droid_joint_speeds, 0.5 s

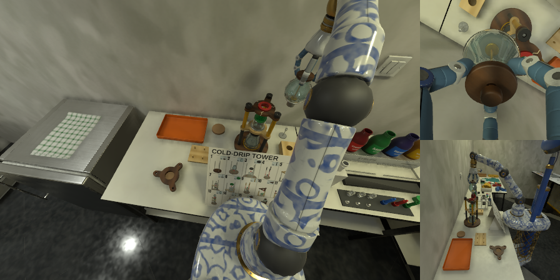R joints 7 32 -10 42 5 104 -106, 569 -103 460, 4 -2 -100, -3 100 -2, 48, tips 0 -29 146, 26 16 146, -30 18 146. Torso joints 578. Base. Head 8 53. Camera 14 161 774, 59 8 -80, 14 -99 0

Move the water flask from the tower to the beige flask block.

[0.22, -0.01, -0.10, 0.41, 0.06, -0.39, -0.39, 0.77, 0.000, 0.000, 0.000, 0.000, 0.000, 0.000, 0.000, 0.000, 0.000, 0.002, 0.000, 0.000, 0.000, 0.00, 0.00]
